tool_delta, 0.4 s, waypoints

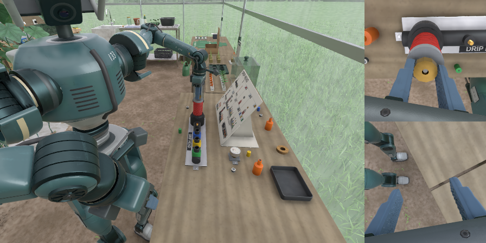R -97 345 230, 15 90 40, 94 -1 -35, 66. L 83 458 927, -1 100 0, -32 0 -95, 30. Base. Camera 648, -1 56 83, 100 1 0

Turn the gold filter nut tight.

R500500500500500500500 L501499500501501600490 B500500500
